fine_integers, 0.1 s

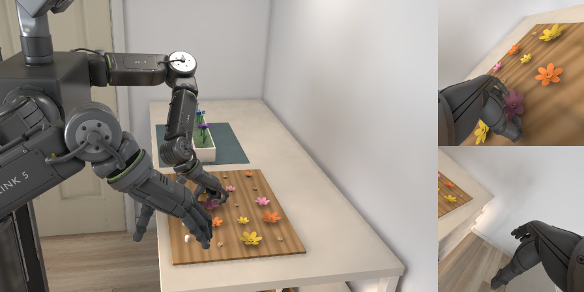R 360 -441 286, 0 0 -100, 100 0 0, 81, tips 13 -10 103, 18 89 104, 3 90 105, -11 90 102, -24 88 86. L 456 43 14, 0 0 -100, -100 -10 0, 30, tips 13 -11 91, 13 -69 92, 5 -37 62, -8 -34 55, -18 -33 50. Base. Camera 376 -924 661, 9 90 -42, 100 -8 4
36009,-44071,28584,-22191,-22196,4,8060,1253,-1035,10329,1775,8898,10428,330,8962,10528,-1055,8989,10218,-2367,8784,8577,45645,4337,1404,23252,-21117,-37,2957,1251,-1051,9093,1276,-6877,9158,537,-3658,6239,-780,-3364,5511,-1771,-3303,5021,0,0,0

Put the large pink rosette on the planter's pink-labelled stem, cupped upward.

36010,-44060,28593,-22198,-22208,7,8060,1252,-1034,10329,1776,8898,10428,330,8961,10529,-1056,8989,10218,-2368,8783,8577,45646,4341,1420,23278,-21090,-43,2747,1298,-1347,9091,1319,-6633,9158,539,-3659,6249,-781,-3371,5508,-1759,-3312,5023,2,-3,-1
